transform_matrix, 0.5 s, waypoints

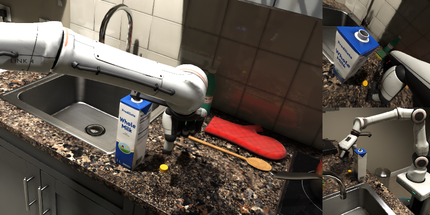R 573 -253 1010, 1 0 -100, 96 26 1, 23, tips 23 35 155, 24 98 157, 9 62 105, -14 57 94, -30 56 85. Camera -108 -510 1560, 78 35 -51, 48 -86 15
matrix: -0.265 0.964 0.006 0.573 0.964 0.265 0.004 -0.253 0.002 0.006 -1.000 1.010; gripper: 0.023; thumb: 0.023 0.035 0.155; index: 0.024 0.098 0.157; middle: 0.009 0.062 0.105; ring: -0.014 0.057 0.094; little: -0.030 0.056 0.085

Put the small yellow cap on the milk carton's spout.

matrix: -0.264 0.965 0.006 0.572 0.965 0.264 0.004 -0.255 0.002 0.007 -1.000 0.916; thumb: 0.024 0.036 0.155; index: 0.024 0.097 0.157; ring: -0.015 0.057 0.094; little: -0.030 0.055 0.084
